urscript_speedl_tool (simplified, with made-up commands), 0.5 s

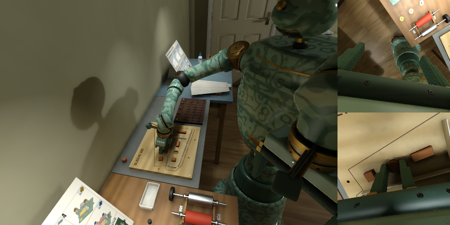R -97 731 642, -17 98 4, 25 0 97, 23. L 177 319 157, 0 100 0, -43 0 90, 110. Base. Camera 762, -5 60 80, 100 8 0

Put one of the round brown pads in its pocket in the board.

right: speedl(in_tool([0.001, 0.000, -0.003, 0.00, 0.00, 0.00]), a=5)
right: rq_move(177)
left: speedl(in_tool([0.000, 0.000, 0.000, 0.00, 0.00, 0.00]), a=5)
left: rq_move(0)
set_base([0.000, 0.000, 0.000])
